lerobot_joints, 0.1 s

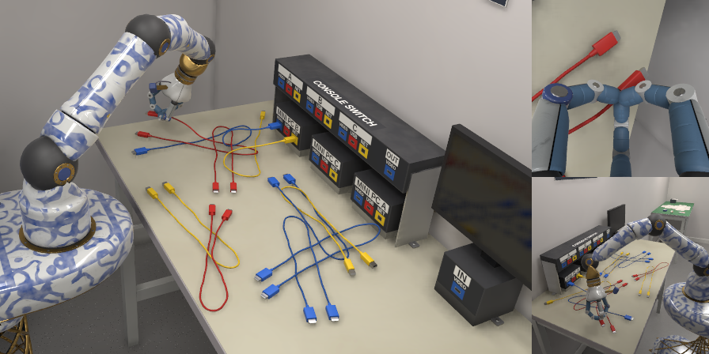R joints -20 47 23 77 14 64 -47, 437 398 52, -35 35 -87, 28 92 26, 1, tips 0 -9 132, 6 3 130, -8 6 133. Torso joints 500. Base. Camera -122 -1173 909, 43 73 -53, 88 -47 7
{"j1.pos": -19.8, "j2.pos": 47.5, "j3.pos": 23.1, "j4.pos": 76.5, "j5.pos": 14.0, "j6.pos": 63.8, "j7.pos": -46.7, "grip.pos": 0, "thumb_x.pos": 0.0, "thumb_y.pos": -8.9, "thumb_z.pos": 132.4, "index_x.pos": 5.8, "index_y.pos": 3.0, "index_z.pos": 129.5, "middle_x.pos": -7.6, "middle_y.pos": 5.9, "middle_z.pos": 132.9, "t1.pos": 499.8, "forward.pos": 0.0, "left.pos": 0.0, "turn_left.pos": 0.0}

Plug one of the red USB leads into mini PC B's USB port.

{"j1.pos": -19.8, "j2.pos": 47.1, "j3.pos": 23.2, "j4.pos": 76.3, "j5.pos": 14.0, "j6.pos": 64.3, "j7.pos": -46.5, "grip.pos": 0, "thumb_x.pos": 0.0, "thumb_y.pos": -1.9, "thumb_z.pos": 127.3, "index_x.pos": -0.2, "index_y.pos": 0.1, "index_z.pos": 125.4, "middle_x.pos": 1.4, "middle_y.pos": -1.0, "middle_z.pos": 124.7, "t1.pos": 499.9, "forward.pos": 0.2, "left.pos": 0.0, "turn_left.pos": 0.0}
